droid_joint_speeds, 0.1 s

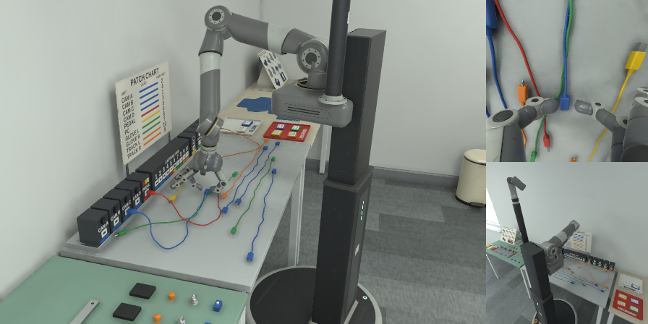R joints -2 72 35 122 -125 49 95, 394 219 18, 14 -7 -99, 93 35 11, 26, tips 0 -26 158, 30 122 159, 0 23 160, -30 125 157. Torso joints 948. Base. Camera -506 1521 820, 45 -80 -40, -87 -50 1

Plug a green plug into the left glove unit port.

[0.04, 0.07, -0.05, -0.01, -0.11, 0.00, 0.10, 0.84, 0.000, 0.000, 0.000, 0.000, 0.000, 0.000, 0.000, 0.000, 0.000, 0.000, 0.000, 0.000, 0.000, 0.000, 0.000, 0.00]
